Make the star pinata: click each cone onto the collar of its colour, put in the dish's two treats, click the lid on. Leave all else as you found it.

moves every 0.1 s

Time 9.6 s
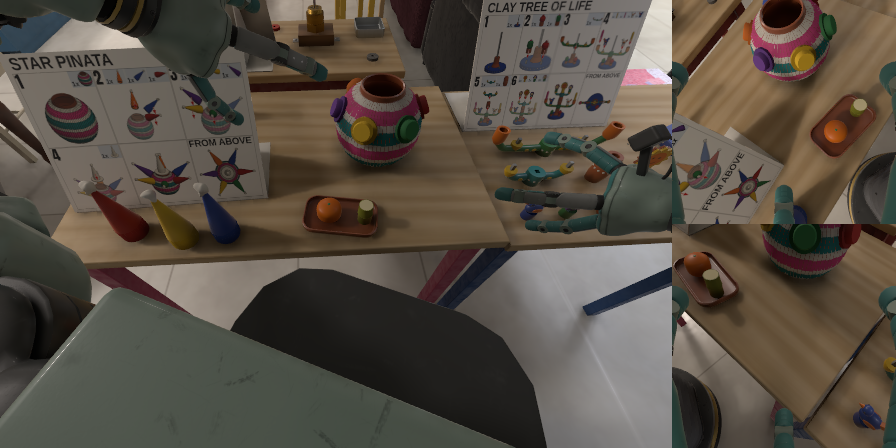C556 R576583324443550565582534545142t500418647i571541647m429541647e635586228 L477547345548566558585483449142t500582647i571459647m429459647e388541323 E520556

R500499499t500501500i499500500m501500500 L500499499
R501494500498502499500t500509500i492496500m508496500
R502486502496506497500t500512500i490494500m510494500
R504473503491513495500t500511500i491494500m509494500
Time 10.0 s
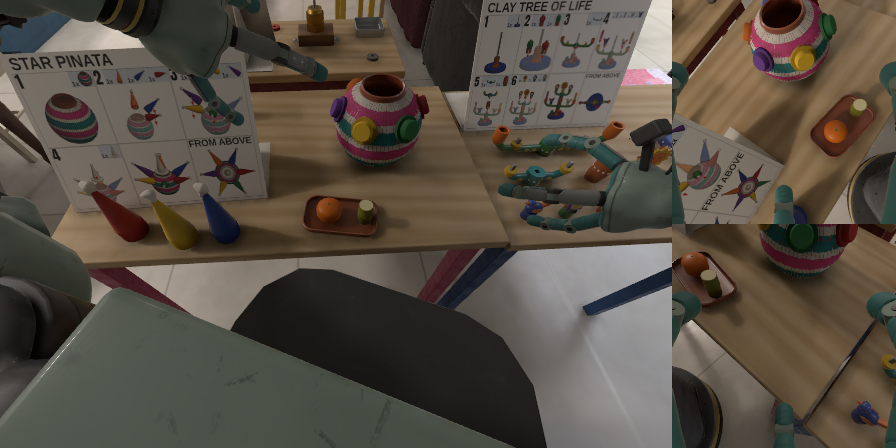C556 R576581324446552566584534542127t500428647i562536647m438536647e635585230 L477547345548566558585483449142t500582647i571459647m429459647e388541323 E520556

R506460505487521494500t500508499i491495499m509495499
R509448504484529495500t500506500i491495500m509495500
R510442502484535497500t500505500i491495500m509495500
R509445499487535500500t500506500i490494500m510494500
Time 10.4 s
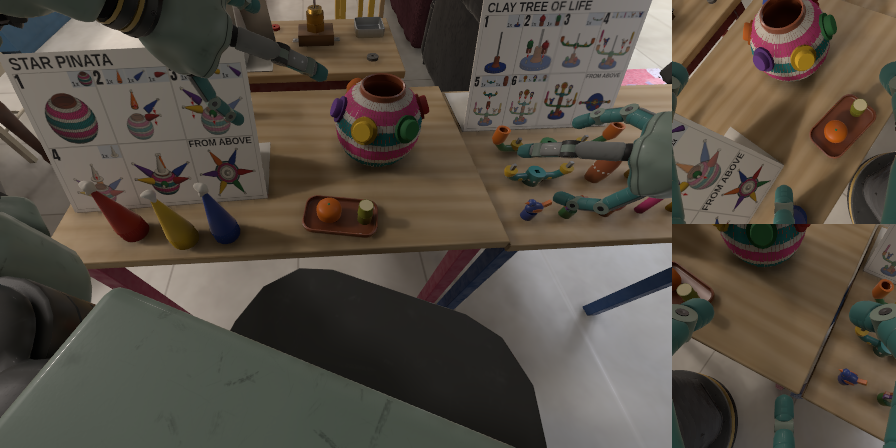C556 R579567326468565569593534511106t500436647i551530647m448530647e637571241 L477547345548566558585483449142t500582647i571459647m429459647e389541323 E520556

R508454497490531501500t500507500i490494500m510494500
R505467496494523502500t500508500i492495500m508495500
R503480497497514501500t500508500i496498500m504498500
Rt500508500i497499500m503498500
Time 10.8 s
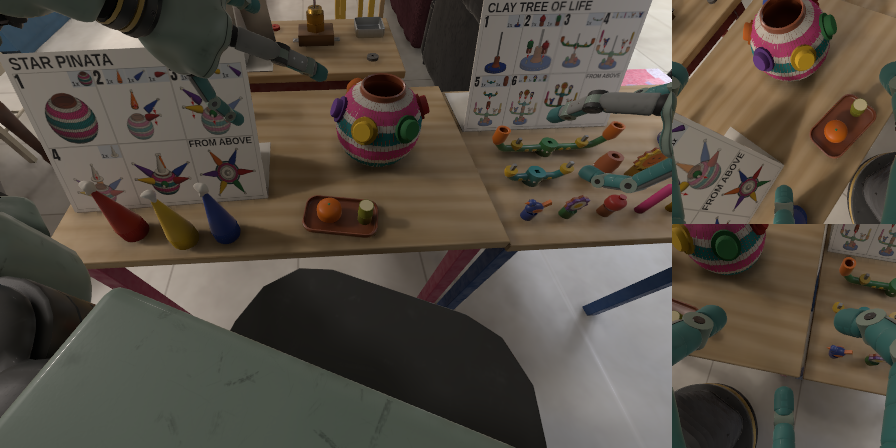C556 R582557325483570570592536486086t500446647i543525647m457525647e637558250 L477547345548566558585483449142t500582647i571459647m429459647e389541323 E520556

Rt500497500
Rt500504500i488493498m512493498
Ri500499500m501500500
Rt500504500m498501500
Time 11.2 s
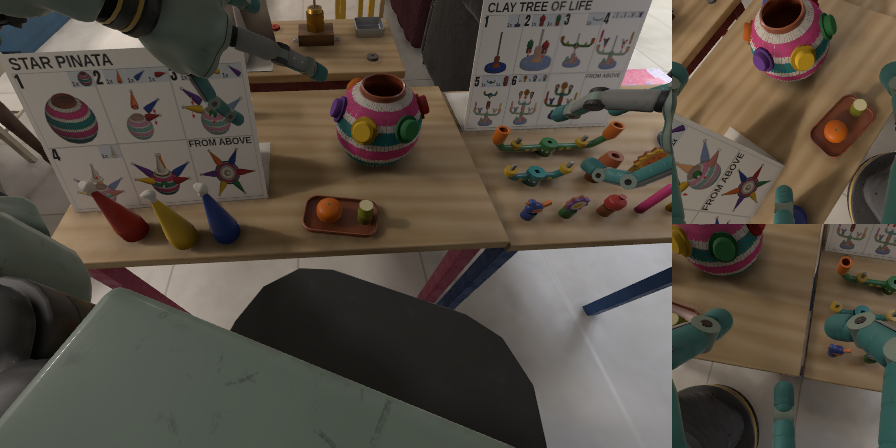C556 R582557325484570570592536485075t500450647i538522646m463522646e637557250 L477547345548566558584483449142t500582647i571459647m429459647e389541323 E520556

Rt500503500
hold
R500498498
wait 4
B500499503
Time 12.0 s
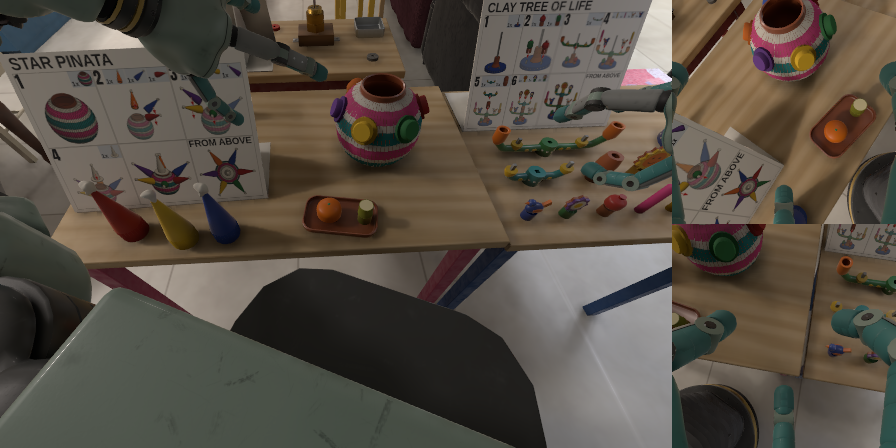C556 R582557325484570570592536485079t500452647i542524647m459524646e637556250 L477547345548566558585483449142t500582647i571459647m429459647e389541323 E520556

B501495510
B502489521
B503483532
B504478542
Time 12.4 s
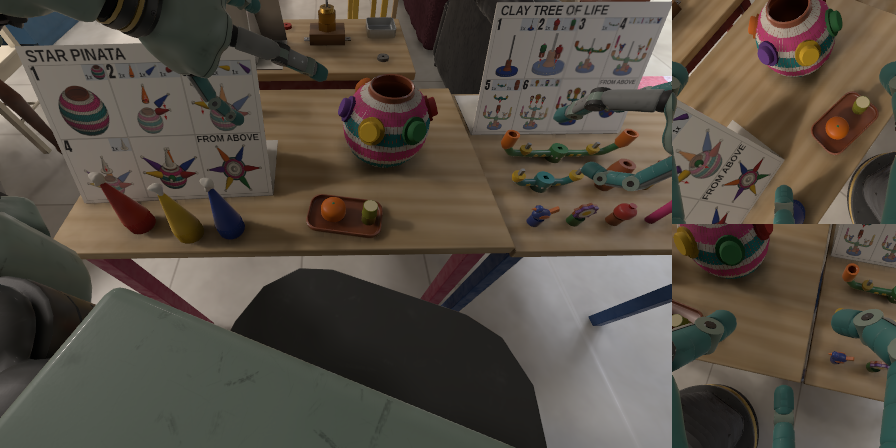C556 R582557325484570570592535485079t500452647i542524647m459524646e638557250 L477547345548566558584482449142t500582647i571459647m429459647e389541323 E520556

B505473551
B506469560
B507466567
B509463573
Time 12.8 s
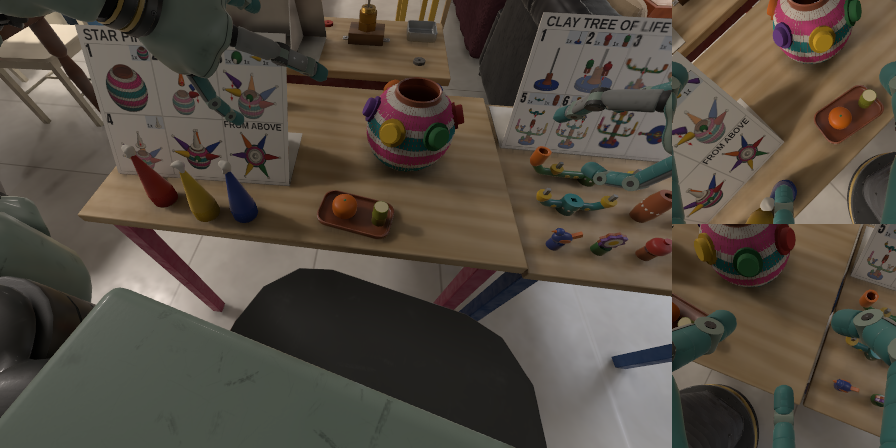C556 R582557325484570570592536485079t500452647i542524647m459524646e637557251 L477547345548566558584483449142t500582647i571459647m429459647e389541323 E520556

B509460578
B510457582
B510456584
B510456585
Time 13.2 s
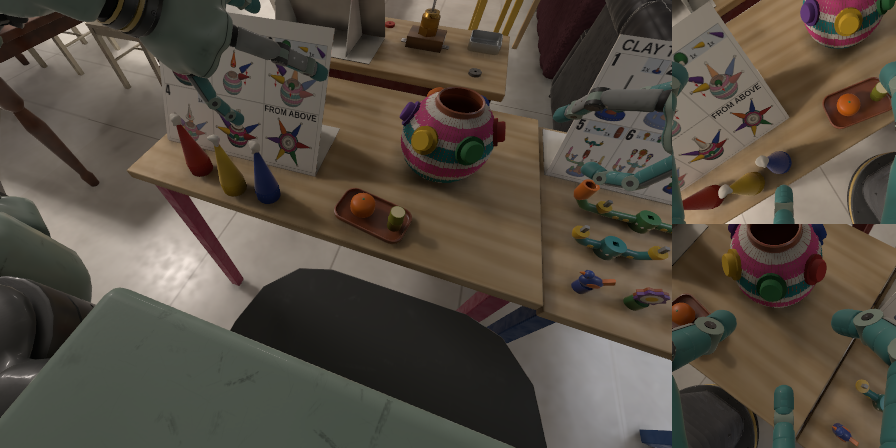C556 R582557325484570570592536485079t500452647i542524647m459524646e637557251 L477547345548566558584483449142t500582647i571459647m429459647e389541323 E520556

B510457584
B510459582
B509460578
B508463573
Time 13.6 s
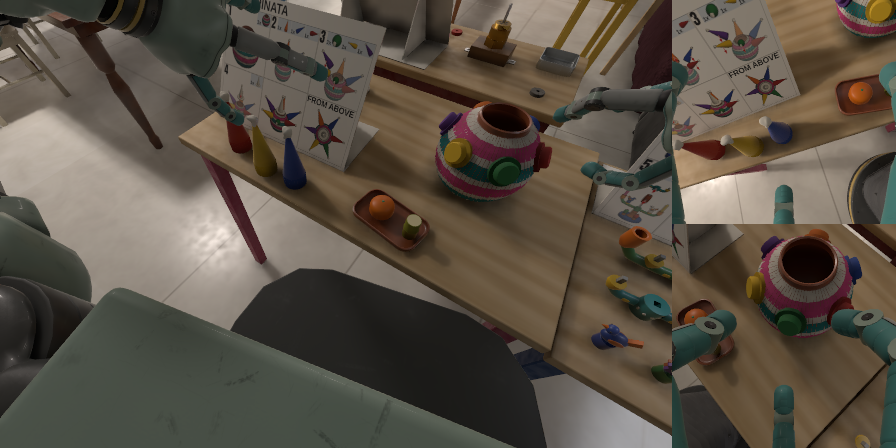C556 R582557325484570570592536485079t500452647i542524647m459524646e637557251 L477547345548566558584483449142t500582647i571459647m429459647e388541323 E520556

B507466567
B506470559
B505473551
B504478542
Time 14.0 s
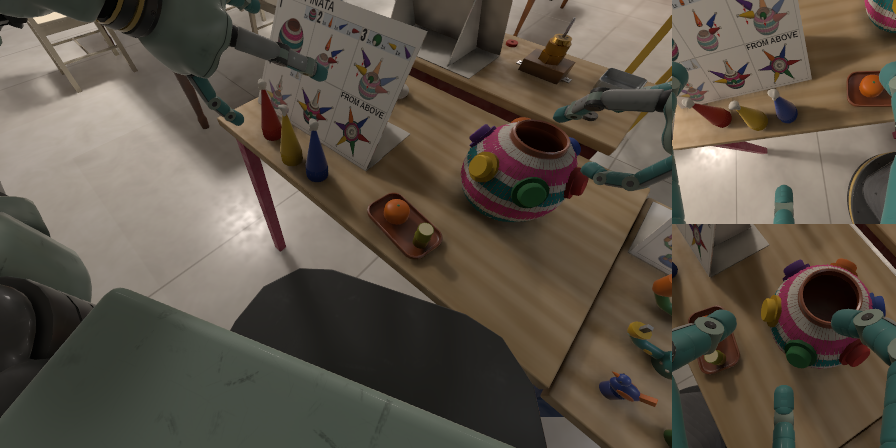C556 R582557325484570570592536485079t500452647i542524647m459524646e637556251 L477547345548566558585483449142t500582647i571459647m429459647e388541323 E520556

B503484532
B502490520
B501495509
hold
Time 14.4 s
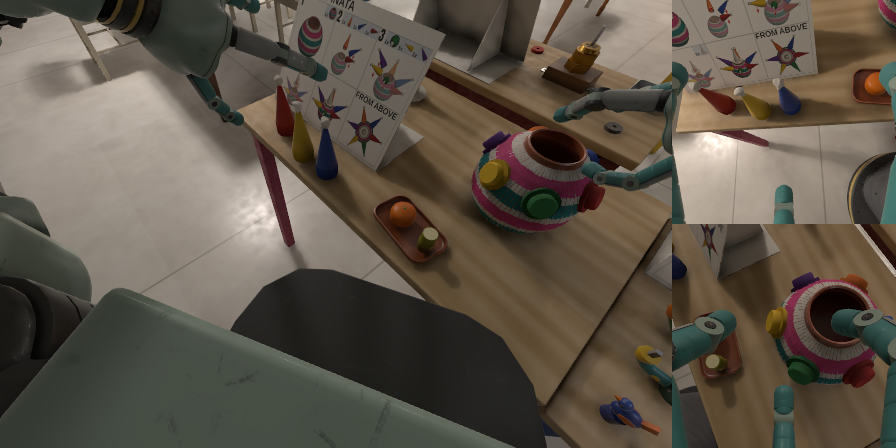C556 R581557325484570570592536485079t500452647i542524647m459524646e637556250 L477547345548566558585483449142t500582647i571459647m429459647e388541323 E520556

hold
hold
hold
hold
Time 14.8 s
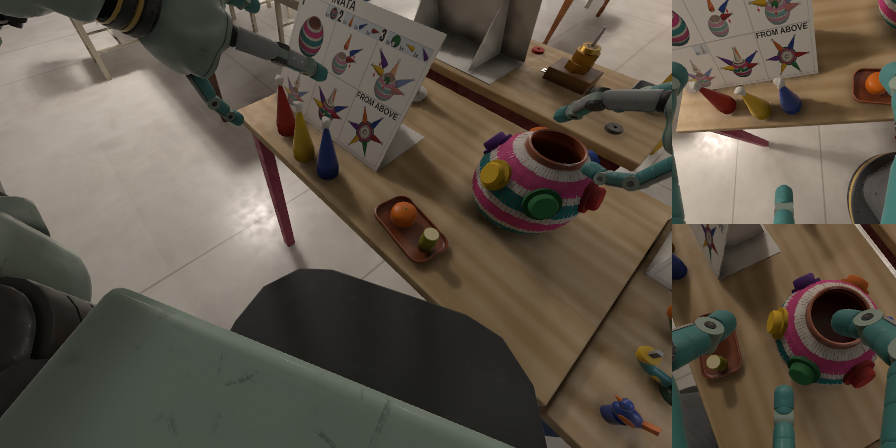C556 R582557325484570570592536485079t500452647i542524647m459524646e637556250 L477547345548566558584483449142t500582647i571459647m429459647e389541323 E520556

Re501497498
Re504489492
Re505480488
Re507475484
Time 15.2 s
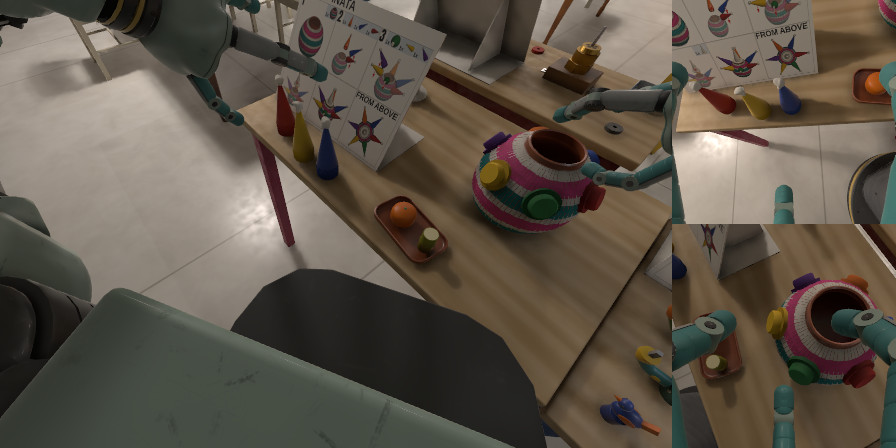C556 R582557325484570570592536485079t500452647i542524647m459524646e638554249 L477547345548566558584483449142t500582647i571459647m429459647e389541323 E520556

Re507471481 Le501501501
Re506469480
Re505468480
Re503471483
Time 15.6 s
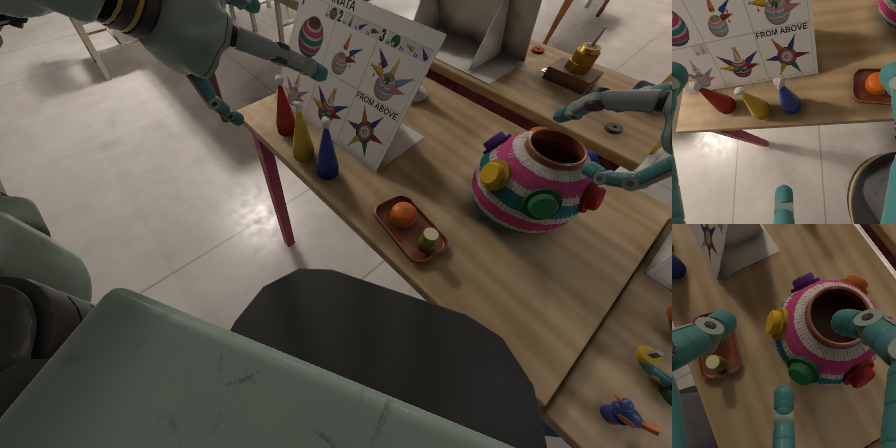C556 R582557325484570570592535485079t500452647i542524647m459524646e640545243 L477547345548566558584483449142t500582647i571459647m429459647e389541323 E520556

Re501471485
Re500472486
Re499471486
Re498470486
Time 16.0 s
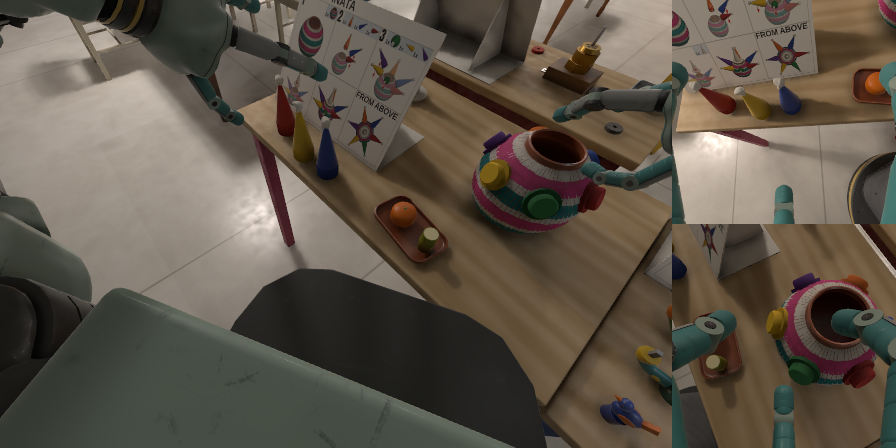C556 R581557325484570570592536485079t500452647i542524647m459524646e640536238 L477547345548566558584483449142t500582647i571459647m429459647e389541323 E520556

Re497471487
Re496471488
Re495471489
Re495475491
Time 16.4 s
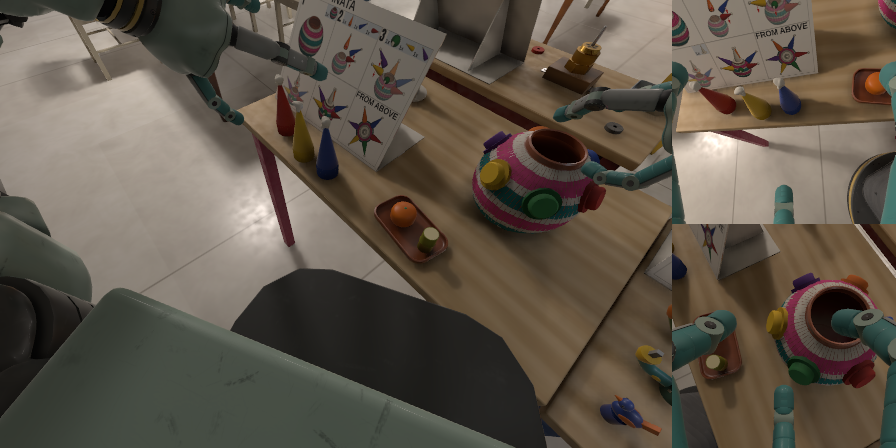C556 R582557325484570570592536485079t500452647i542524647m459524646e639527234 L477547345548566558584483449142t500582647i571459647m429459647e389541323 E520556

hold
hold
hold
hold
hold
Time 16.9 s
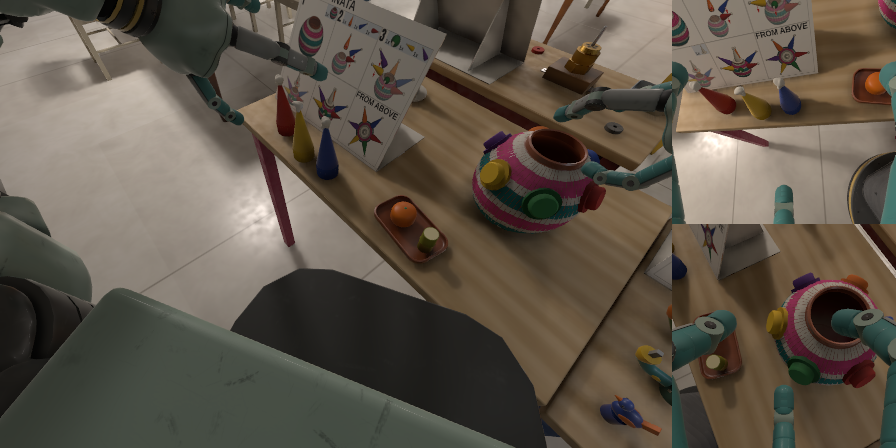C556 R582557325484570570592536485079t500452647i542524647m459524646e638523232 L477547345548566558584483449142t500582647i571459647m429459647e389541323 E520556

R500499499500501501500t500499500 L499499499499499499500t500499500i499501500m501501500
R501499502497506504500t500491500i508505500m492505500 L498501503496496497500t500491500i492505500m508505500
R504499506493512508500t500483500i515509500m485509500 L497504508490491493500t500488500i490506500m510506500
R507499511488522515500t500480500i517510500m482510500 L495508515483485488500t500489500i490505500m510505500
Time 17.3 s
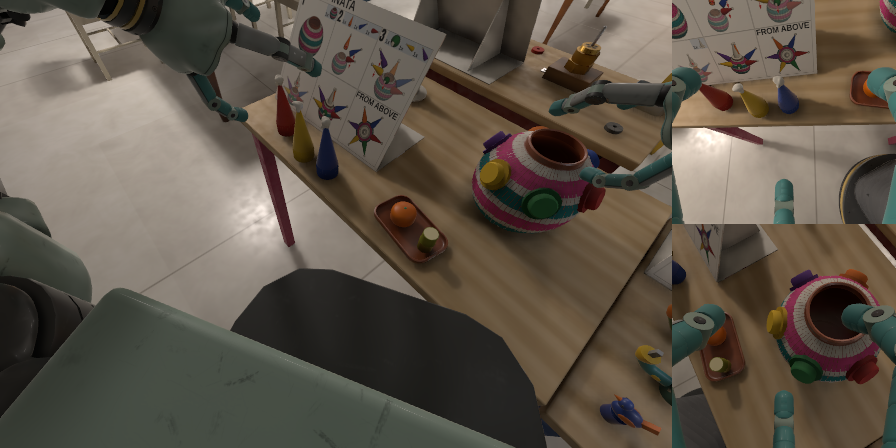C556 R582557326485571568589539478103t500440647i552530647m449530647e638522233 L477548346548567557586477455127t500572647i562464647m438464647e388542323 E520556

R509499516484531520500m487507500 L492511522477478483500t500492500i490505500m510505500
R511499520480541525500i506504499 L490515528471471478500t500494500i490505500m510505500
R513499523478548528500e483482537 L488518533466465475500t500495500i491506500m509506500
R514499524477553528500 L487521535463461473500t500495500i491505500m509505500
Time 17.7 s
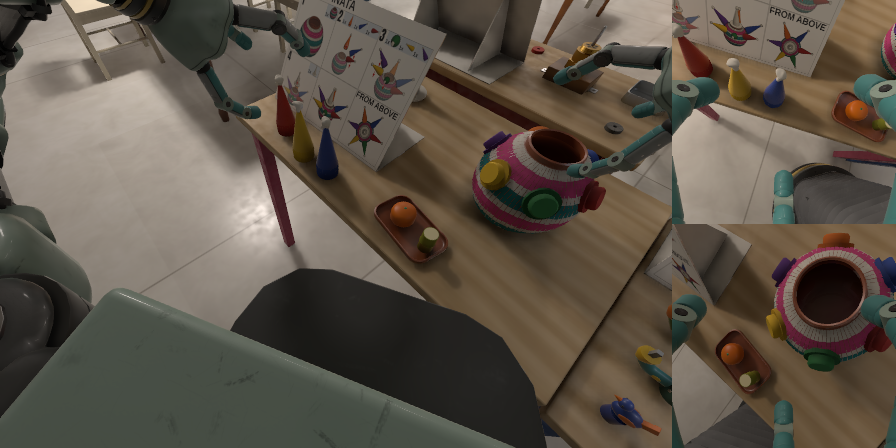C556 R586557332491581557559550437123t500430647i560535647m440535647e635519242 L474553355548573549586449492105t500564647i551470647m449470647e388547322 E520556

R514499523478557527500 L486523537462459473500t500493500i496502500m504502500
R513499522479559526500 L486524538463457473500t500492500i496502500m504502500
R512499521480561524500 L486526538463456473500t500499500i499501500m501501500
R512499520481562522500 L486527537464455474500t500496500i488507499m512507499
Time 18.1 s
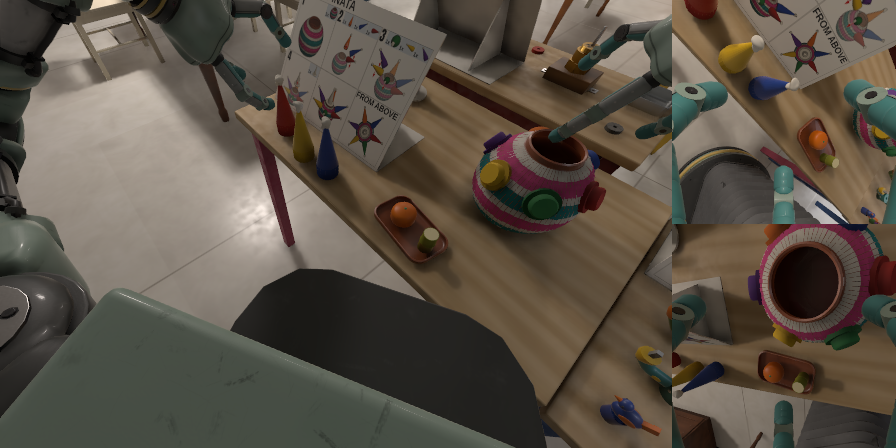C556 R591558338498591541496541409124t500430647i560535646m439535647e629514253 L470561366549577540559436549094t500558647i547473647m453473647e387554322 E520556

R511499519482562520500 L487527536464455475500t500499500i499501500m501501500
R511499517483563518500 L488528535466457477500t500498500i498501500m502501500
R510500516483564515500 L490530533468459478500t500498500i505497500m495497500
R509500515483564513500 L495536529472465482500
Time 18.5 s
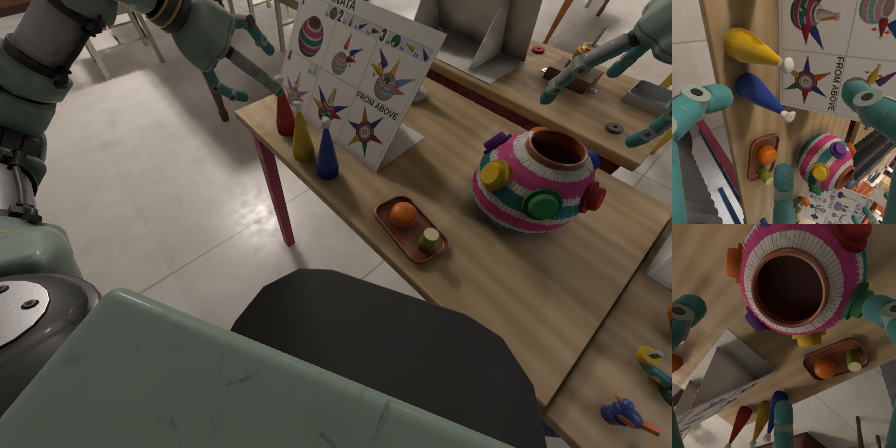C556 R594558343501597523434517427124t500430647i560535646m439535647e622511264 L467570377552578534513453587089t500555647i544474647m456474647e389561322 E520556

R508501515483563511500 L500542525477471486500
R507505513484559508500 L505542519485480491500
R506510511486553505500 L507538513491488495500
R504518508489541503500 L506525507
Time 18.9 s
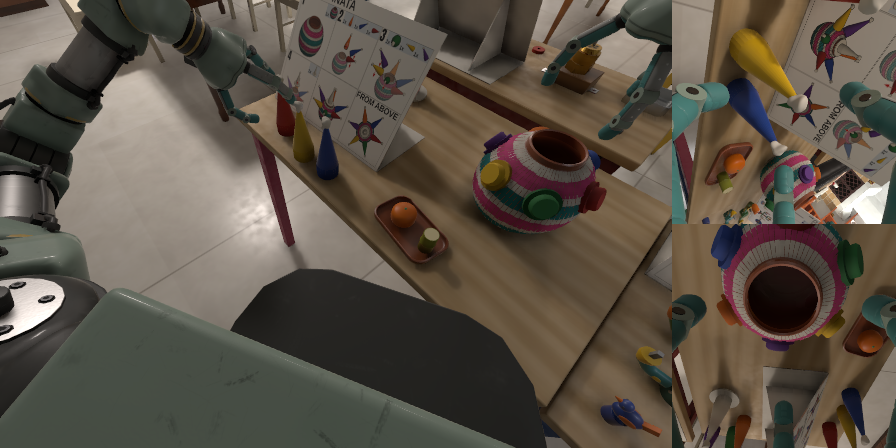C556 R596560347500600506403502478124t500430647i560535646m439535647e613511274 L468582383553579532490469594091t500554647i546473647m454473647e391569322 E520556

R503522505492529501500
R502519502495517501500 L502504500
hold
hold
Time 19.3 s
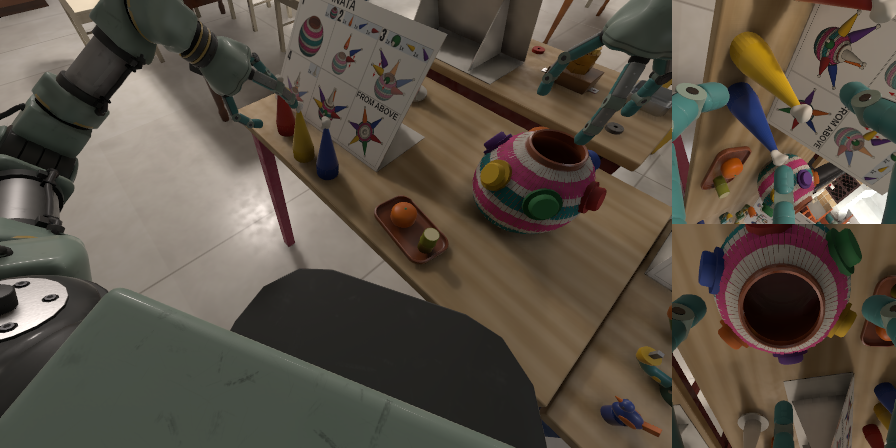C556 R597566348500600500400500497124t500430647i560535646m439535647e610514279 L468585383553579532489469595091t500554647i546473647m454473647e392571322 E520556

hold
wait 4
R501499498 L501497497
hold
hold
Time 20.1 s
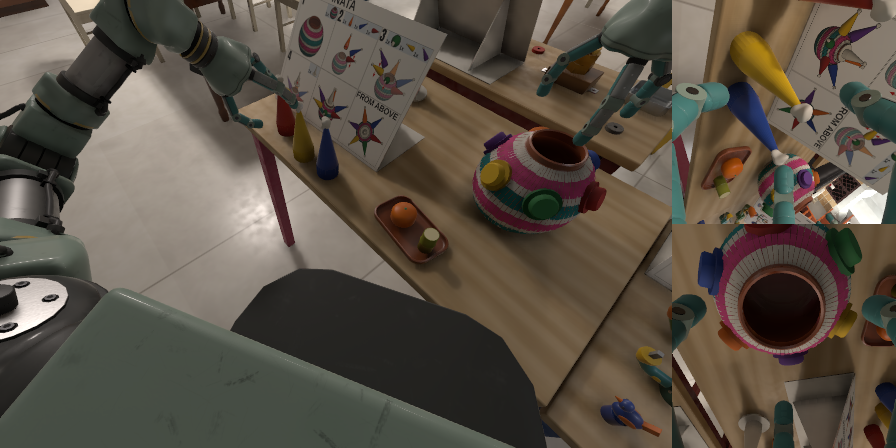C556 R597566348500600500400500497124t500430647i560535646m439535647e610514279 L468585383553579532489469595091t500554647i546473647m454473647e392571322 E520556

hold
hold
R501509498t500507500i495497501m504498500 L504508501t500495500i496503500m504503500
R501519498i495497501 L507520503
R501533498501500499500t500505500i496497500 L513536506i496503500m504503500
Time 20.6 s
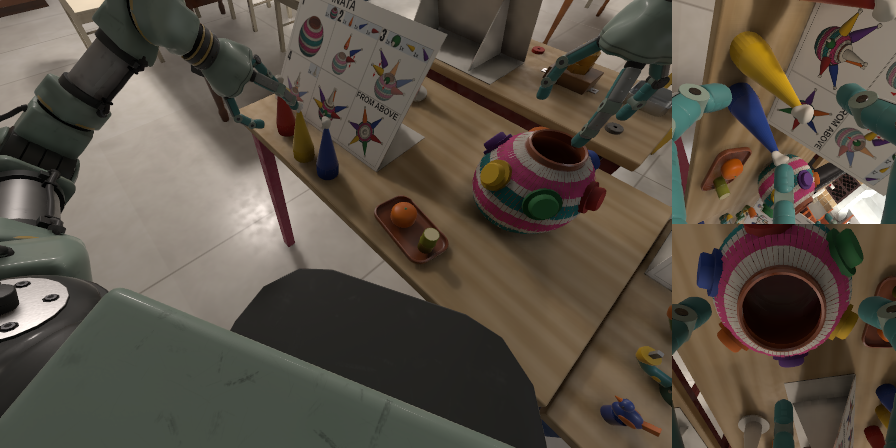C556 R597568348500600499400500497116t500435647i557533647m442533647e611515279 L469586384553579532489469594085t500550647i544475647m456475647e392572322 E520556

R501541498i497498500m504498500 L516548508500499499500t500495500i496502500m504502500
R501540498i497498500 L518554509t500495500i496502500m504502500
R501533497t500501500i496498500m504498500 L518555509t500495500i496502500m504502500
R501521497t500502500m504498500 L515547507t500495500i496502500m504502500
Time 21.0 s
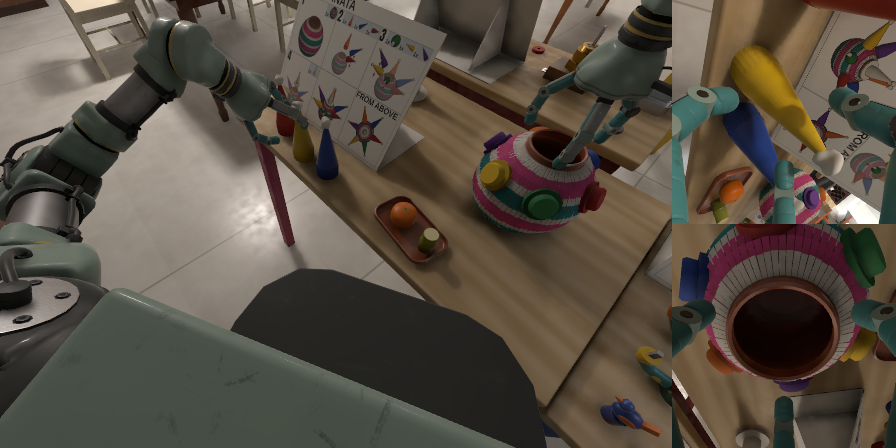C556 R597580348501600500400501497109t500437647i553531647m446531647e614522279 L474602387553578532488470594074t500545647i539477647m461477647e395580321 E520556

Rt500503500i496498500m504498500 L512537505501500500500t500495500i496502500m504502500
Rt500503500i496498500m504498500 L508522503t500494500i496502500m504502500
R500500499t500503500i496498500m504498500 Lt500494500i496502500m504502500
Rt500503500i496498500m504498500 L502503500t500494500i496503500m504503500
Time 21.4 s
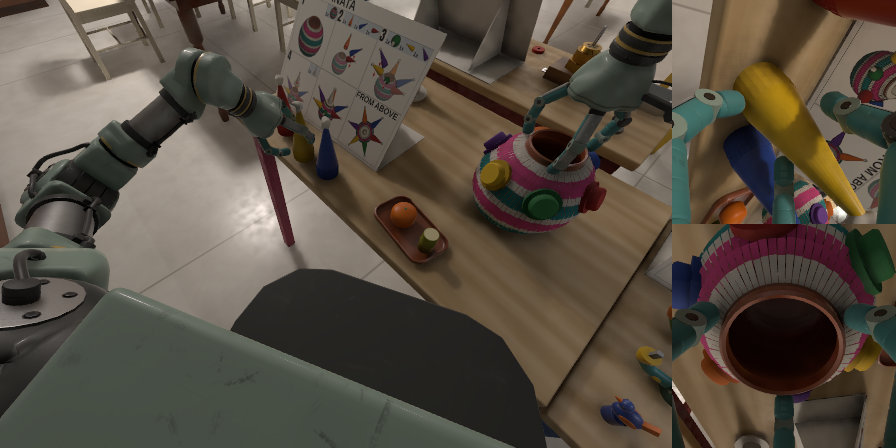C556 R597583348501600500400501497100t500440647i549528647m450529647e615524279 L477611388553578532488469594063t500538647i535480647m465480647e398585321 E520556

R500499499t500503500i496498500m504498500 Lt500494500i496503500m504503500
Rt500504500i496497500m504498500 Lt500494500i496503500m504503500
Rt500504500i501500500m504497500 Lt500494500i495502500m505502500
Rt500504500i501500500m500499500 Lt500494500i495502500m505502500
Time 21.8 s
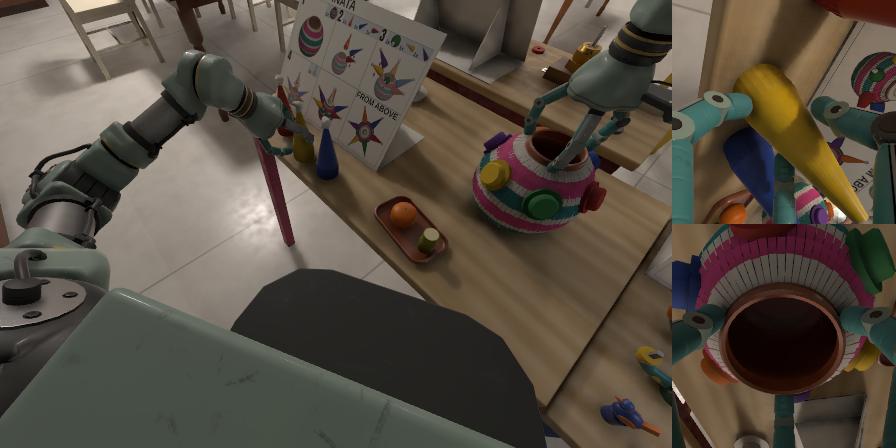C556 R597583348501600500400501497093t500444647i547527647m454527647e615524279 L477612388553578533488469594051t500531647i530483647m470483647e398585321 E520556

Rt500501500i497498500m503498500 Lt500494500i495502500m505502500
Rt500507500i489493499m510494499 Lt500494500i496503500m504503500
Rt500513499i481489498m518490498 Lt500499500i496503500m500501500
Rt500515499i480489497m520488497 Lt500498499i499501500m501501500
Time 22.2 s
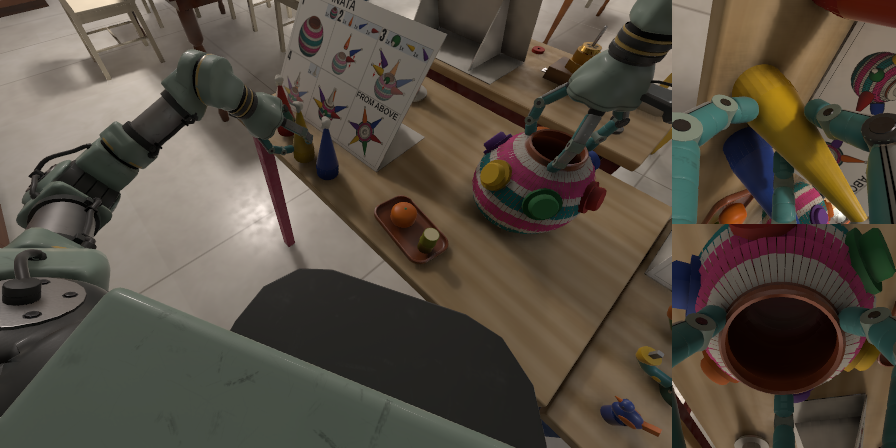C556 R597583348501600500400501497090t500445647i545526647m455526647e615524279 L477612388553578533488469594043t500527648i526485647m472484647e398585321 E520556

Rm520489497 Lt500492497i493504497m508505497
Lt500487495i487507495m515509494
hold
hold
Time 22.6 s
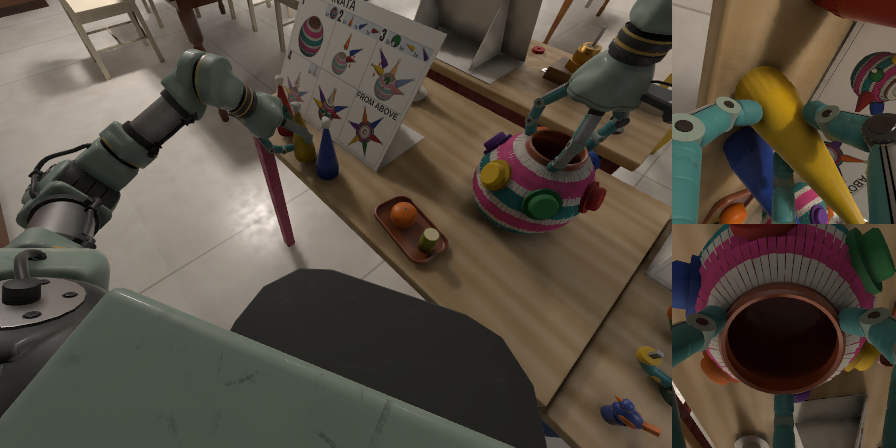C556 R597583348501600500400501497089t500446647i545526647m455526647e615524279 L477611388553578533488469594039t500525647i523486646m473484647e398585321 E520556

Lt500488496i489507496m516510494
Lt500487495i488507495m517511493
Lt500485494i487508494m519512492
L501498499i486508494
L501489499
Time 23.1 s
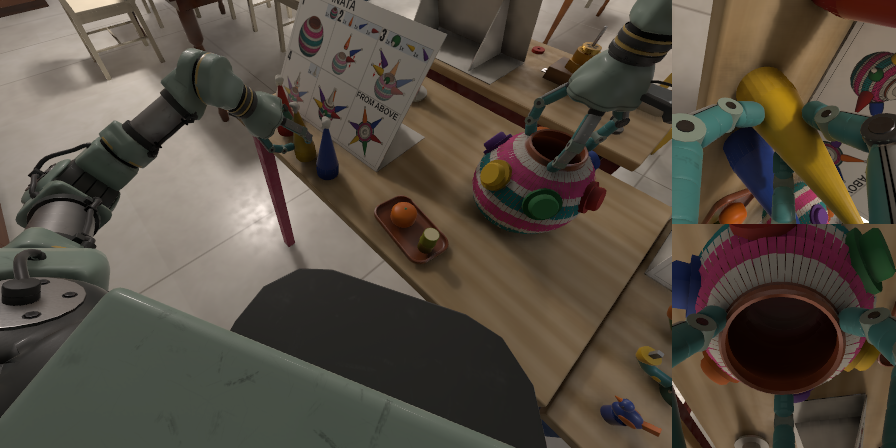C556 R597583348501600500400501497089t500446647i545526647m455526647e615524279 L477611388553578533488469594037t500524647i521488645m474484646e398585321 E520556

L501478499i488507495
L502462499501501500500i491505496m519514491
L504450499503504500500t500486494i497501499m517517491
L513443497511515502500m514519491
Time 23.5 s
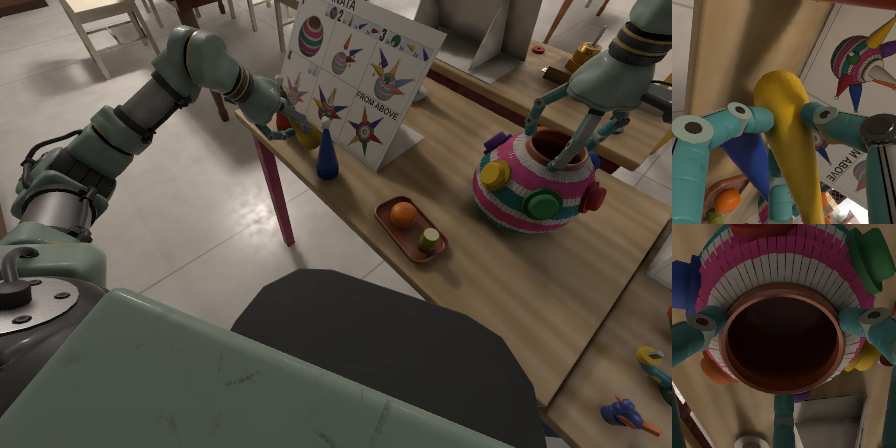C556 R597583348501600500400501497089t500446647i545526647m455526647e615524279 L478601388554578533490468594030t500523646i515491643m478482646e398581323 E520556

L524442495519527504500
Ri482488497m519489497 L536445492529539506500i498501500m512520492e516483518
L544449489535546507500
L549457482539551508500i499501500m511520492
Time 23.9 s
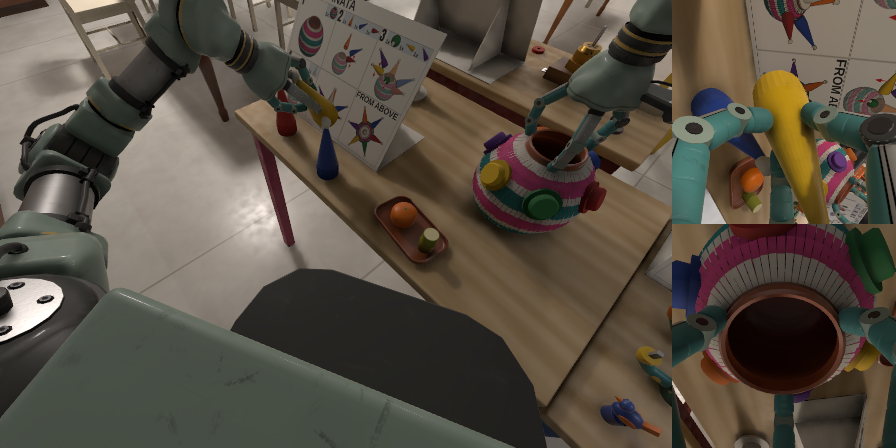C556 R597583348501600500400501497089t500446647i545526647m455526647e615524279 L488585386562572532527443578030t500523646i515490643m477484646e402574328 E520556

L552465474540553509500t499488495i502499501m509518493
L553475465540554510500t499490496i505497502m508516494
L554483457540555510500t499491496i502500500m508512495
L554489451539556510500i500501499m510509495
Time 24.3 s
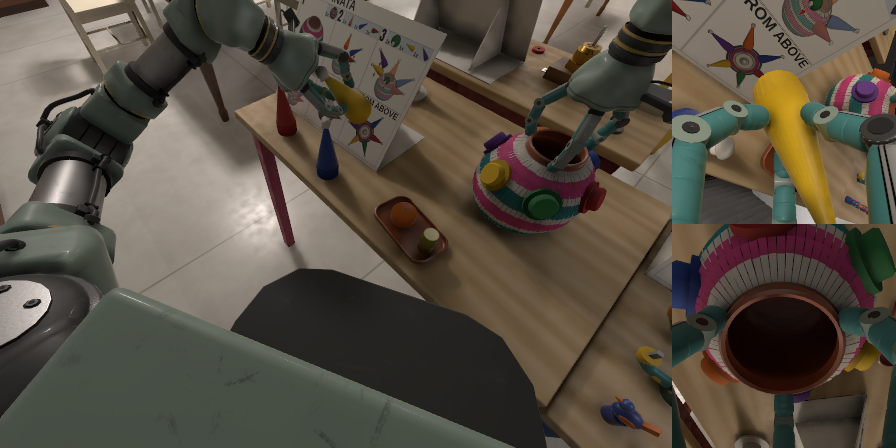C556 R597583348501600500400501498089t500446647i545526647m455526647e615524279 L504577376570567523563426523032t500523646i518489644m475486646e407571333 E520556

L554494447539556510500t500493498i500501500m508507497
L552497445540556508500
L550499444540556507500t500494498i501500500
L546501445541555505500t500492497i498501499m509510496
